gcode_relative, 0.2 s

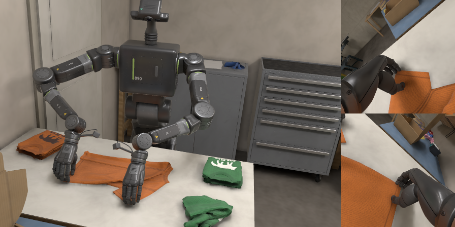R 508 -231 776, 0 -1 -100, 100 -4 0, 36, tips 15 22 125, 21 72 125, 4 72 125, -12 73 121, -28 75 109. L 597 51 776, 0 1 -100, -100 7 0, 36, tips 15 -21 124, 21 -72 126, 4 -72 125, -12 -73 122, -28 -75 109. Base. Camera 1698 307 1590, -92 -10 -37, -13 99 7

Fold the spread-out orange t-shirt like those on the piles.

T1 G91 G1 X-0.2 Y0.1 Z-2.3 A0.0 B0.0 C0.0 S36.0
T2 G91 G1 X-0.4 Y-0.2 Z-2.5 A0.0 B0.0 C0.0 S36.0
